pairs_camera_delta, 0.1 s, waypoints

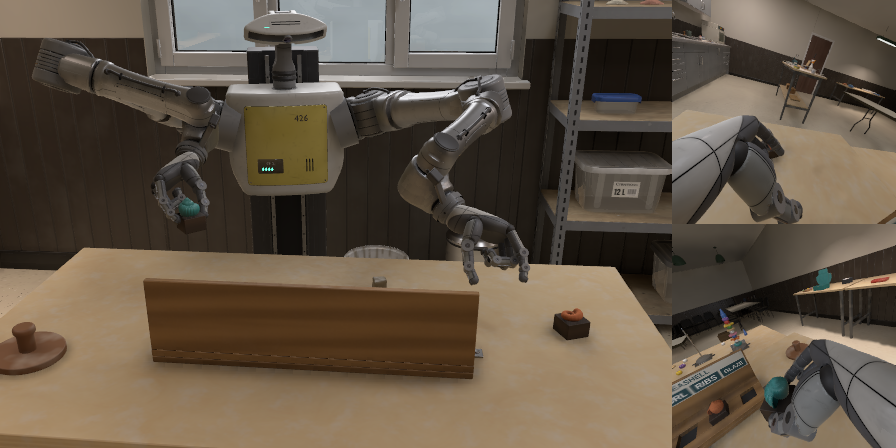R -287 -19 1277, 43 83 -36, -83 21 -52, 25, tips 14 21 134, 16 75 136, 7 49 68, -11 47 60. L 281 88 1139, 5 87 -49, -100 3 -6, 46, tips 12 -8 134, 16 -93 136, 7 -47 80, -11 -43 71. Base. Camera 601, -1 -93 -36

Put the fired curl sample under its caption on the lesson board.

R: position x=+0 y=+0 z=+0 rotation rx=+0.0 ry=-0.4 rz=-0.2 grip=-15 thumb thumb_x=+0 thumb_y=+16 thumb_z=-3 index index_x=+2 index_y=-16 index_z=-4 middle middle_x=+0 middle_y=-1 middle_z=+1 ring ring_x=+0 ring_y=-1 ring_z=+0 | L: position x=+47 y=-8 z=+22 rotation rx=+0.0 ry=-3.6 rz=-1.9 grip=+1 thumb thumb_x=+0 thumb_y=-1 thumb_z=+0 index index_x=+0 index_y=+0 index_z=+0 middle middle_x=+0 middle_y=-1 middle_z=-2 ring ring_x=+0 ring_y=-1 ring_z=+0 | base forward=+0 left=+0 turn_left=+0.0
